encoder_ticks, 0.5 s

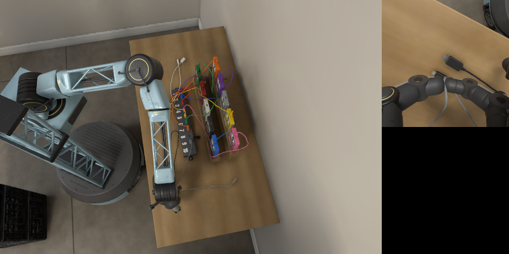R joints 60 71 -67 99 73 65 152, -89 -668 57, 0 1 -100, 56 83 1, 0, tips 0 -12 158, 30 95 177, 0 7 161, -30 95 176. Torso joints 514. Base. Camera -185 -818 1420, 32 14 -94, 39 -92 0
2730,2861,1287,3179,2883,2793,3783,0,0,-12,158,30,95,177,0,7,161,-30,95,176,514,0,0,2048

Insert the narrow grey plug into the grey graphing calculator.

2726,2863,1290,3200,2892,2782,3797,0,0,-6,154,30,95,177,0,-4,154,-30,95,176,514,0,0,2048
